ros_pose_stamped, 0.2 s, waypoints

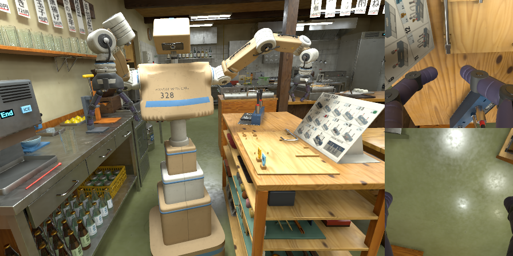R 489 -283 1140, 0 0 -100, 0 100 0, 126, tips 0 -74 146, 0 74 147. L 219 663 1097, -25 7 -97, -28 -96 0, 25, tips 0 21 146, 0 -21 147. Base. Camera 1160 -168 1296, -93 21 -30, 23 97 -4
right_pose: {position: {x: 0.4890, y: -0.2826, z: 1.1399}, orientation: {x: 0.001, y: -1.000, z: 0.001, w: 0.001}}
right_gripper: {position: 0.1261}
right_thumb: {thumb_x: 0.0000, thumb_y: -0.0744, thumb_z: 0.1461}
right_index: {index_x: 0.0000, index_y: 0.0737, index_z: 0.1467}
left_pose: {position: {x: 0.2194, y: 0.6628, z: 1.0974}, orientation: {x: -0.981, y: 0.141, z: 0.129, w: 0.017}}
left_gripper: {position: 0.0255}
left_thumb: {thumb_x: 0.0000, thumb_y: 0.0213, thumb_z: 0.1464}
left_index: {index_x: 0.0000, index_y: -0.0208, index_z: 0.1465}
base: {forward: 0.0000, left: 0.0000, turn_left: 0.000}

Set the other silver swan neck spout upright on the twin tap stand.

right_pose: {position: {x: 0.4890, y: -0.2826, z: 1.1399}, orientation: {x: 0.001, y: -1.000, z: 0.000, w: 0.002}}
right_index: {index_x: 0.0000, index_y: 0.0736, index_z: 0.1468}
left_pose: {position: {x: 0.2252, y: 0.6621, z: 1.0516}, orientation: {x: -0.982, y: 0.142, z: 0.128, w: 0.019}}
left_gripper: {position: 0.0258}
left_index: {index_x: 0.0000, index_y: -0.0211, index_z: 0.1466}
